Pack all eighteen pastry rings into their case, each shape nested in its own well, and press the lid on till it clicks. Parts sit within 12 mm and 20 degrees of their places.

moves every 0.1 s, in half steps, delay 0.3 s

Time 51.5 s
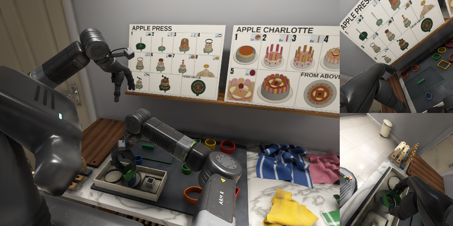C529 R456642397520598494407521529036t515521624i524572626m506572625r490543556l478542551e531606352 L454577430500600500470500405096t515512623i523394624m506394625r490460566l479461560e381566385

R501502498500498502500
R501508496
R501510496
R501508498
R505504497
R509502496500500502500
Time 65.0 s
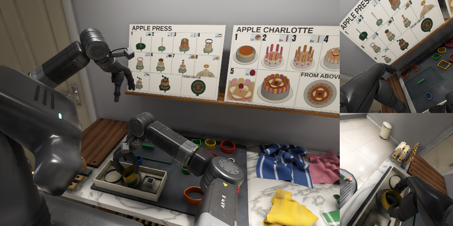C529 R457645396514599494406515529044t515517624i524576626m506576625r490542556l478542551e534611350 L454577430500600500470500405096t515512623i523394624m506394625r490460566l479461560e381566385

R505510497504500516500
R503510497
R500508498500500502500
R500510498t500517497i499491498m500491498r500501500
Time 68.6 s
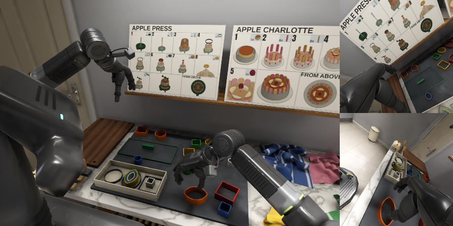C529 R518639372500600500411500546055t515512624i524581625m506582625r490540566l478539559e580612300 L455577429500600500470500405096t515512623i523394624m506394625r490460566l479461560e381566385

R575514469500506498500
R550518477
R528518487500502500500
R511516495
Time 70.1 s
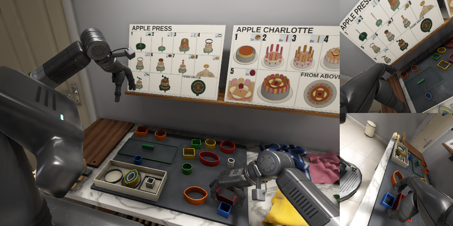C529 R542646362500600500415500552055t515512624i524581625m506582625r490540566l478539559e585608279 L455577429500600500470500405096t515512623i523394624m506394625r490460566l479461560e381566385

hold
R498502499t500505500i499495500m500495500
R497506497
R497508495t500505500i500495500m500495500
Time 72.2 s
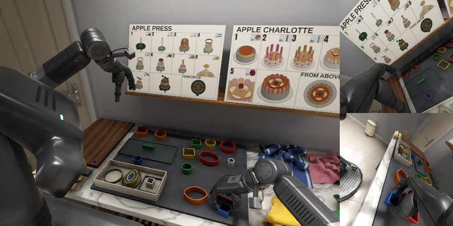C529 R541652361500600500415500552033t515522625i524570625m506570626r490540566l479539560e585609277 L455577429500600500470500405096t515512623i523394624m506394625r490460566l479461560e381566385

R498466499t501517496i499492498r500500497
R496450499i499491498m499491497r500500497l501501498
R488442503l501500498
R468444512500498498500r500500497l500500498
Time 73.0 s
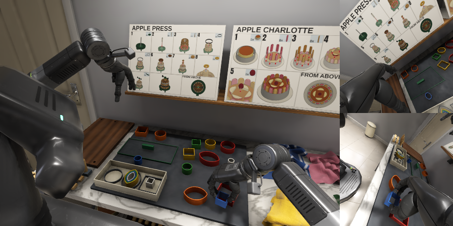C529 R535639364502600501414501551030t515524624i523569625m506569625r490540560l479540554e584608284 L455577429500600500470500405096t515512623i523394624m506394625r490460566l479461560e381566385

R400490539504490493500
R400494537504490493500t501517496r499501499l500501499
R400496537504490491500
R402500538504490491500
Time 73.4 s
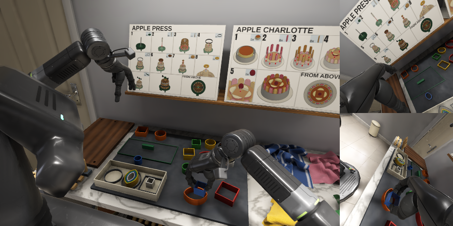C529 R519636371507600502411505545030t515524624i523569625m506569625r490541557l479540552e581610299 L455577430500600500470500405096t515512623i523394624m506394625r490460566l479461560e381566385

R402502538504490493500r500502499
R402506536504488493500
R404508536504488493500
R417508531505492495500
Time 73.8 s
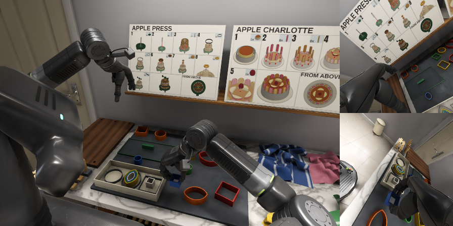C529 R496636381513599505408511538030t515524624i523569625m506569625r490542556l478541551e567612324 L455577429500600500470500405096t515512623i523394624m506394625r490460566l479461560e381566385

R434508524503494495500
R457512517503496497500
R475514508
R492510500502498500500
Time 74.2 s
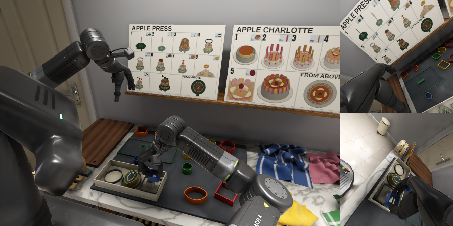C529 R480638387517598508406514532030t515524624i523569625m506569625r490543556l478541551e556612336 L455577430500600500470500405096t515512623i523394624m506394625r490460566l479461560e381566385

R500506498
R501504498
hold
R501500498
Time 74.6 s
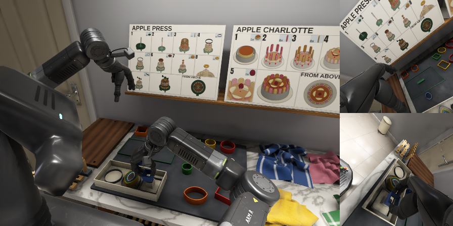C529 R475641389519598510406515531030t515524624i523569625m506569625r490543556l478541551e551613340 L455577429500600500470500405096t515512623i523394624m506394625r490460566l479461560e381566385

hold
hold
hold
hold
hold
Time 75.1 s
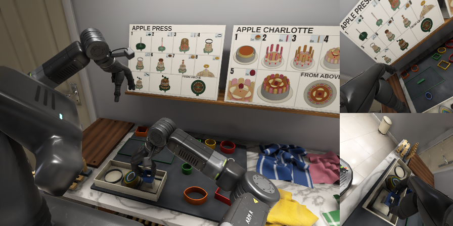C529 R475642389519598510406515531030t515524624i523569625m506569625r490543556l478541551e551613340 L455577429500600500470500405096t515512623i523394624m506394625r490460566l479461560e381566385

R501498498
R503498497e506494499
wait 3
R500500498
R499504496499498502500
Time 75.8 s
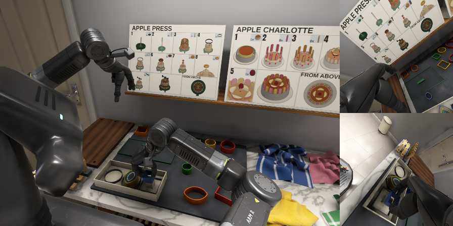C529 R475642389519598510406515531030t515524624i523569625m506569625r490543556l478541551e552612339 L455577429500600500470500405096t515512623i523394624m506394625r490460566l479461560e381566385

R499508496
R500508498
R501508498
R506504501
R509502502499500504500
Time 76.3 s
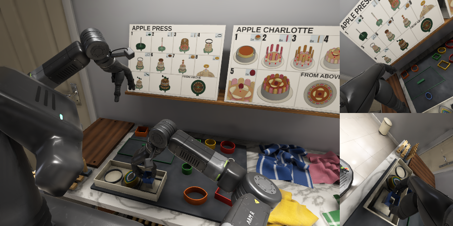C529 R475643389518598509406514530030t515524624i523569625m506569625r490543556l478541551e552613339 L455577429500600500470500405096t515512623i523394624m506394625r490460566l479461560e381566385

R511502503493500514500
R511506501489500521500
R509508502489500523500
R507508502491500521500
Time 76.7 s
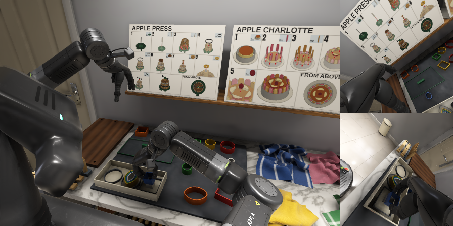C529 R476645390513599507405511529030t515524624i523569625m506569625r490543556l478541551e553615337 L455577429500600500470500405096t515512623i523394624m506394625r490460566l479461560e381566385

R504510499493500512500
R500510498
R497510497
R500510498
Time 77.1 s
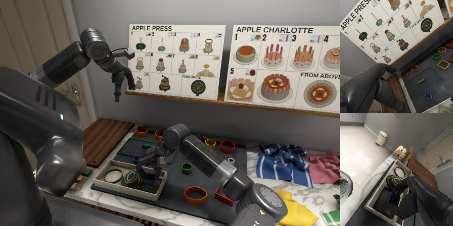C529 R477647390500600500404500529030t515524624i523569625m506569625r490543556l478541551e554619335 L455577429500600500470500405096t515512623i523394624m506394625r490460566l479461560e381566385

R501510498
R501510498
R499510496
R500506498
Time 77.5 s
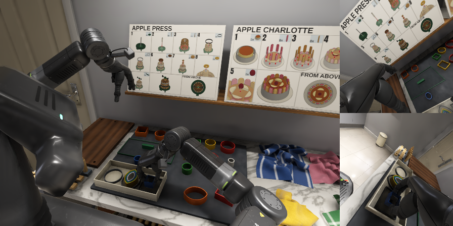C529 R477650390499600500404500529030t515524624i523569625m506569625r490543556l478541551e554621334 L455577429500600500470500405096t515512623i523394624m506394625r490460566l479461560e381566385

hold
R500498498
hold
Rt500516496i500492498m500492498
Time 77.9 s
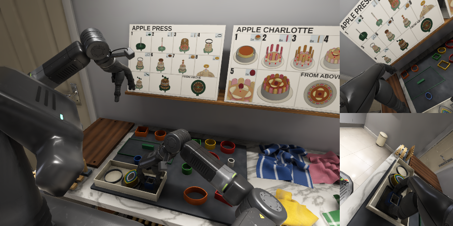C529 R477651390500600500404500529030t515524624i523569625m506569625r490543556l478541551e554622333 L455577429500600500470500405096t515512623i523394624m506394625r490460566l479461560e381566385

Rt500508498i500496499m500496499
R500500498t501500500i499500500m499500500
Rt500499500i499501500m500501500
R501502498t500499500i500502500m500502500
Rt500499500i500503500m500502500
R500498498t500497500i500503500m500503500
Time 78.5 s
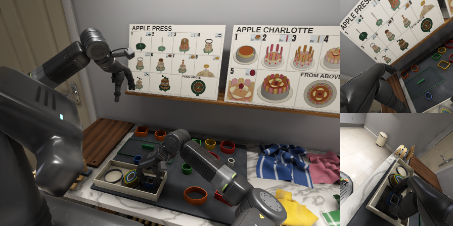C529 R477651390499600500404500529033t515522624i523570625m506570625r490543556l478541551e554622333 L455577429500600500470500405096t515512623i523394624m506394625r490460566l479461560e381566385

R500488498
R500476498t500498500m500502500r500499504l500499502
R502466500i500501500l501498505
R506456499500502500500r500498507l500499504
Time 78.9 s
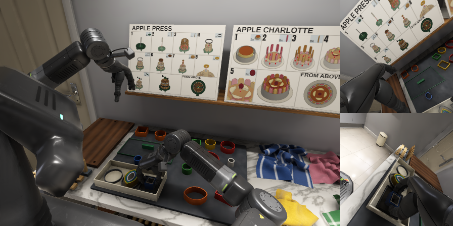C529 R477652390500600499404500529038t515520624i523573625m506573625r490543556l478541551e554622333 L455577429500600500470500405096t515512623i523394624m506394625r490460566l479461560e381566385

R522456505500506500500r500500504
R544462512500512500500r500500503l500500502
R569472520500518500500r500500502
R591480527500524500500
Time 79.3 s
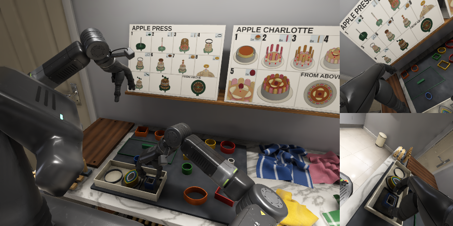C529 R478644390500600500405500530040t515519624i523574625m506574625r490541562l478540556e554619334 L455577429500600500470500405096t515512623i523394624m506394625r490460566l479461560e381566385

R603486532500528500500r500500502l500500502
R605490532500528500500r500499501e537482466
R605490532500528500500r500499501
R603492532501528498500r500499501l501500501
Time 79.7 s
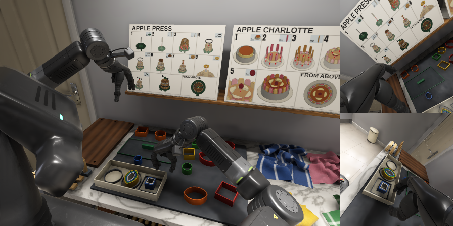C529 R497639396499600500411500546040t515519624i523574625m506574625r490541565l478540558e562615329 L455577429500600500470500405096t515512623i523394624m506394625r490460566l479461560e381566385

R603496532501528498500
R602498530500528500500l501499501
R602500530500528500500
R603504532501528498500
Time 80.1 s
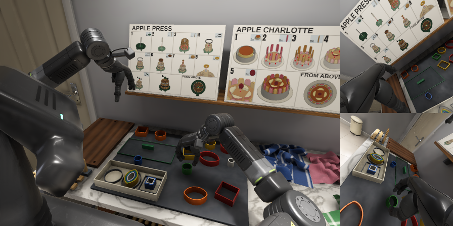C529 R519638404500600500423500563040t515519624i523574625m506574625r490540566l479540559e568612323 L455577429500600500470500405096t515512623i523394624m506394625r490460566l479461560e381566385

R603506532501528498500
R601506533500528500500
R594508530500526500500
R580512526501522498500
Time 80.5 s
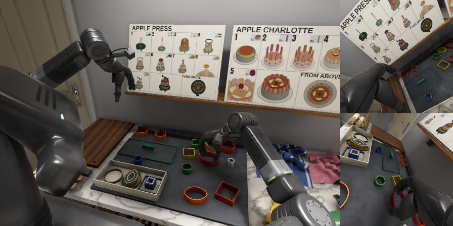C529 R539639410500600500436500576040t515519624i523574625m506574625r490540566l479539560e570611320 L455577429500600500470500405096t515512623i523394624m506394625r490460566l479461560e381566385

R560516518501516498500
R538518511501512498500
R518518506
R506514501500502500500
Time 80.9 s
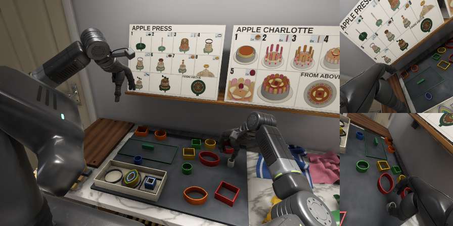C529 R559642416499600500451500587040t515519624i523574625m506574625r490540566l479539560e570610321 L455577429500600500470500405096t515512623i523394624m506394625r490460566l479461560e381566385

R500508498e500498500
R498502499
hold
R498498499
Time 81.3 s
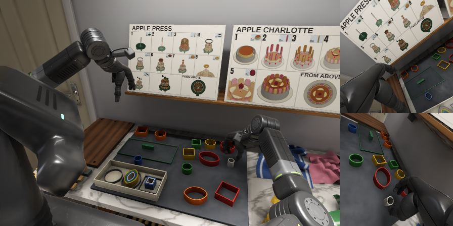C529 R562646417499600500454500589040t515519624i523574625m506574625r490540566l479539560e570610322 L455577429500600500470500405096t515512623i523394624m506394625r490460566l479461560e381566385

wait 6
R496504499t500503500i500497500m500496500
R496510499i500499500m500498500
R498512499t501509499i500496500m500496499r500501498l500501498
R500512498t500499500i501500500m500499500r500501500l500501500
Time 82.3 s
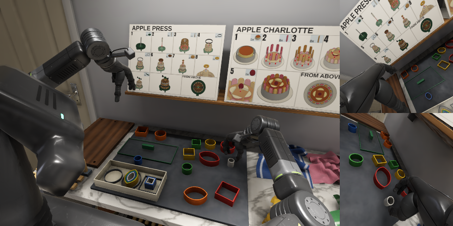C529 R562646418500600500454500589040t515519624i523574625m506574625r490540566l479539560e570610322 L455577429500600500470500405096t515512623i523394624m506394625r490460566l479461560e381566385

R498516499t500505499i500497499m500496499r500500499l500500499
R498518499t500498500i500499500m501500500r500500501l500500501
R500512498m500501500
R500504498t500498501
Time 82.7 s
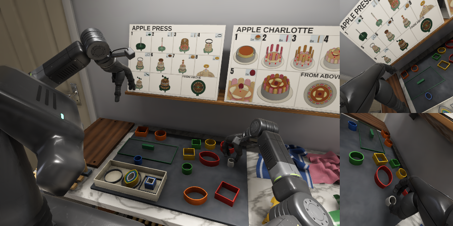C529 R562649418499600500454500589032t515524624i524571625m506570625r490541566l479540559e569612321 L455577429500600500470500405096t515512623i523394624m506394625r490460566l479461560e381566385

R498500499
hold
hold
hold
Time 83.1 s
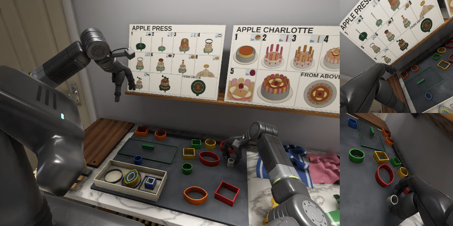C529 R562652418499600500454500589032t515523624i524570625m506570625r490541566l479540560e569613321 L455577429500600500470500405096t515512623i523394624m506394625r490460566l479461560e381566385

R500498498t500506500i500495500m500496500
R500500498
Rt500505500i500495500m500496500
Rt500505500i500495500m500496500
Rt499500500i500495500m500496500
R498494499t500504499i500498500m500499500
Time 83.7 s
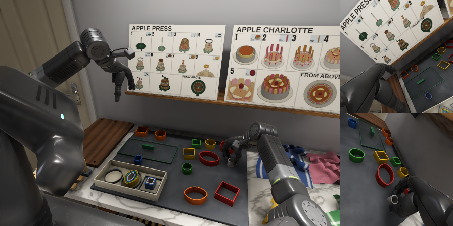C529 R562652418500600500454500589024t515528625i524566625m506567625r490541566l479540560e569613321 L455577429500600500470500405096t515512623i523394624m506394625r490460566l479461560e381566385

R498482499t501511496i499497498m500497498r500500498l500500498
R498466499t502518494i499495497m500495497r500500497
R495452497t502517495i499493497m500493497l501500497
R487444497i499491498m500492497r500500497
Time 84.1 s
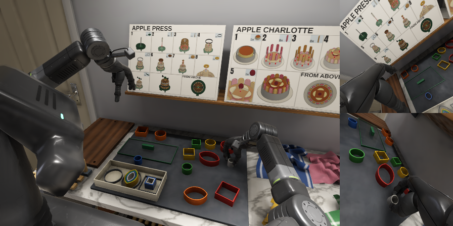C529 R562652418499600500454500589022t515528625i524564626m506566625r490541566l479540560e569613321 L455577429500600500470500405096t515512623i523394624m506394625r490460566l479461560e381566385

R466448494t501514496r500500497l501501498
R442458492r500500497l500500498
R415472488500500498500r500500497l500500498
R395480485e499498502
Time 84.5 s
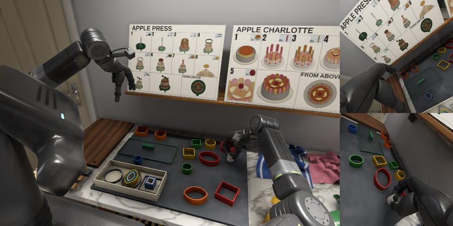C529 R560642418500600500454500589019t516531624i524564625m506566625r490540562l479540556e570609322 L455577429500600500470500405096t515512623i523394624m506394625r490460566l479461560e381566385

R387486485r500501497l500501498e494502508
R389486484e489502515
R387490485e483504523
R387488485r499501498l500501498e478502528
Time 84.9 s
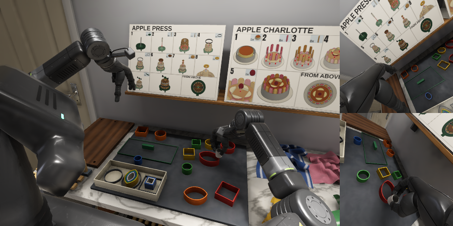C529 R544637415501600500454500589019t516531624i524563625m506566625r490540560l479540554e570609322 L455577429500600500470500405096t515512623i523394624m506394625r490460566l479461560e381566385

R389490484e473502531
R389492484
R387494485
R389498484
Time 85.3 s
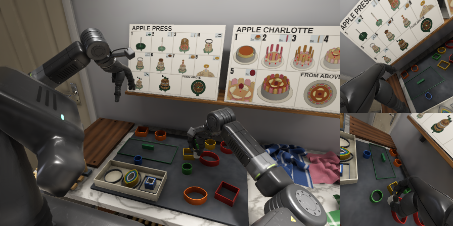C529 R518635412501600500454500589019t516531624i524563625m506566625r490542557l478541552e565609327 L455577429500600500470500405096t515512623i523394624m506394625r490460566l479461560e381566385

R389500484
R389500484
R391502485
R391504484
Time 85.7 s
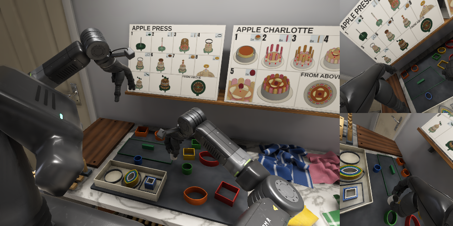C529 R494634409500600500454500589019t516531624i524563625m506566625r490542556l478542551e556610336 L455577429500600500470500405096t515512623i523394624m506394625r490460566l479461560e381566385

R389508482e434498541
R391508484
R391508485
R393510485
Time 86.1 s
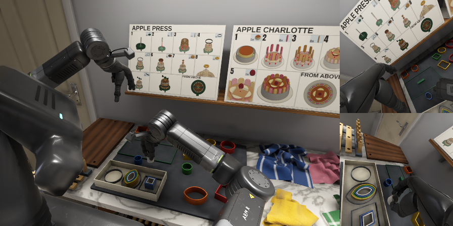C529 R470636406500600500454500589019t516531624i524563625m506566625r490542556l478542551e543611345 L455577429500600500470500405096t515512623i523394624m506394625r490460566l479461560e381566385

R406510486
R424512486
R452512489e466496511
R474512494e485490506
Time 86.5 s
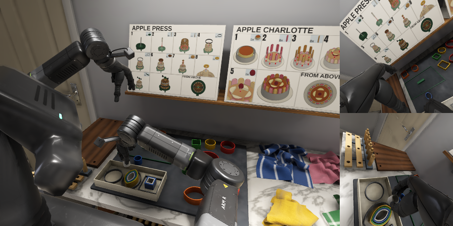C529 R447638404501600500454501589019t516531624i524563625m506566625r490542556l478542551e526611352 L454577430500600500470500405096t515512623i523394624m506394625r490460566l479461560e381566385

R491508498e499488502
R499506496e502490501
R501504498e504494501
R501500498
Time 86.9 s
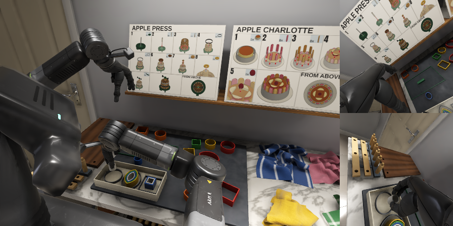C529 R438641402501600500454501589019t516531624i524563625m506566625r490542556l478542551e522610354 L454577429500600500470500405096t515512623i523394624m506394625r490460566l479461560e381566385

hold
R501498498
hold
hold
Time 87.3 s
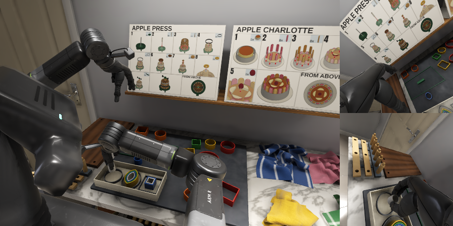C529 R437642402500600500454500589019t516531624i524563625m506566625r490542556l478542551e522609354 L454577429500600500470500405096t515512623i523394624m506394625r490460566l479461560e381566385

hold
hold
R503498497
R505498497
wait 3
R501500498
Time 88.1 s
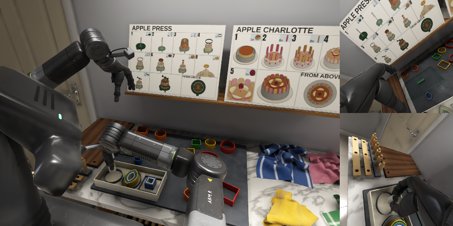C529 R438642402500600500454500589019t516531624i524563625m506566625r490542556l478542551e522609354 L455577429500600500470500405096t515512623i523394624m506394625r490460566l479461560e381566385

R501504498
R501508496502500501500
R501510496
R501510496
R501510498
R501510496502500501500
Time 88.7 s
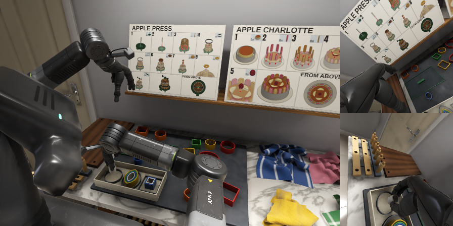C529 R438644402500600501454499589019t516531624i524563625m506566625r490542556l478542551e523610353 L454577430500600500470500405096t515512623i523394624m506394625r490460566l479461560e381566385

R503510495
R503508495
R501508498500500502500
R501510498
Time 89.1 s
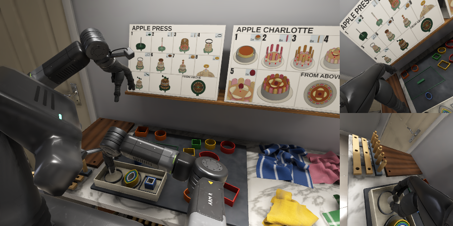C529 R438646402499600502454498589019t516531624i524563625m506566625r490542556l478542551e524612353 L454577430500600500470500405096t515512623i523394624m506394625r490460566l479461560e381566385

R501510496
R501510496
R501508498
R501508498
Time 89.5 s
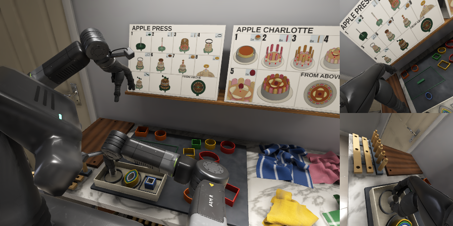C529 R438649402499600502454498589019t516531624i524563625m506566625r490542556l478542551e524614352 L455577429500600500470500405096t515512623i523394624m506394625r490460566l479461560e381566385

R501504498t501513496i498491497m500491497r500501500
hold
hold
R501498498t500510497i499494498m500494498
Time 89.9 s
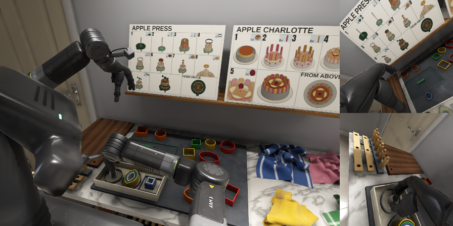C529 R438651402499600502454498589019t516531624i524563625m506566625r490542556l478542551e524615352 L454577429500600500470500405096t515512623i523394624m506394625r490460566l479461560e381566385

R501500498t500503500i500499500m500499500
Rt501500500i500501500m500501500
R501500498t500499500i500502500m500502500
Rt500499500i500502500m500502500
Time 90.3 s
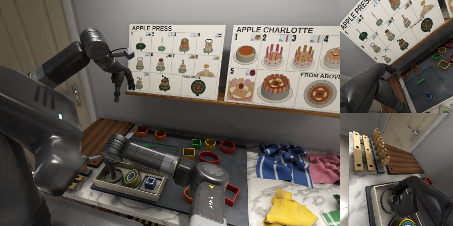C529 R438651402499600502454498589019t516530624i524563625m506565625r490543556l478542551e524615352 L454577429500600500470500405096t515512623i523394624m506394625r490460566l479461560e381566385

R501496498t500498500i500503500m500503500
R501486498t500494500i500507500m500506500r500499502l500499501
R502472500t500492500i500508500m500507500r500497503l501498503
R502460501m500504500r500498506l501498506
